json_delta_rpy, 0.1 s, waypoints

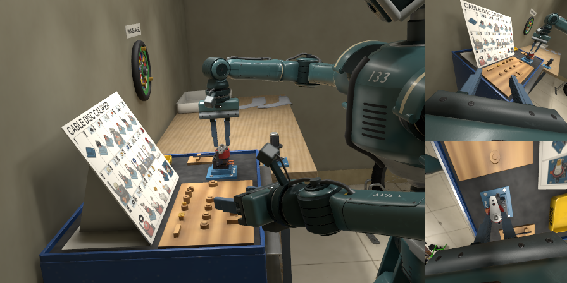R 412 -410 97, 0 0 -100, 100 -6 0, 23. L 396 146 144, 55 -81 -20, -83 -56 0, 60. Base. Camera 419 953 466, 1 -97 -26, -100 1 -8

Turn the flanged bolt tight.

{"right": {"position": {"x": -0.6, "y": 0.2, "z": -0.4}, "rotation": {"roll": 0.0, "pitch": 0.0, "yaw": 54.4}}, "left": {"position": {"x": -0.2, "y": -0.1, "z": -0.1}, "rotation": {"roll": -0.8, "pitch": 0.2, "yaw": 0.5}}, "base": {"forward": -0.1, "left": 0.1, "turn_left": 0.0}}
